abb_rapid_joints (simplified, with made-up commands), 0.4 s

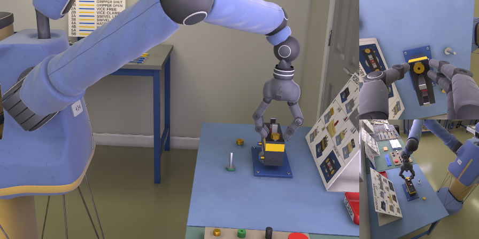R joints 129 23 -123 96 -71 35 -2, 788 -114 141, -4 2 -100, -94 34 4, 45, tips 0 -34 176, 15 33 178, -15 33 178. Torso joints 506. Base. Camera 500 -1492 680, -1 94 -34, 100 1 1
MoveAbsJ [128.5,23.4,-122.8,96.1,-70.9,35.3,-1.9], v10, fine, tool0;
g_MoveTo 44.7;
Set_thumb [0.0,-34.4,176.3];
Set_index [15.2,33.0,177.7];
Set_middle [-15.2,32.6,177.9];
Set_torso [505.6];
Set_base [0.0,0.0,0.0];

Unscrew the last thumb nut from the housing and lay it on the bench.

MoveAbsJ [130.0,26.4,-122.2,101.9,-70.5,35.5,0.7], v150, fine, tool0;
Set_thumb [0.0,-34.4,176.2];
Set_index [15.2,32.5,177.6];
Set_middle [-15.2,32.5,177.7];
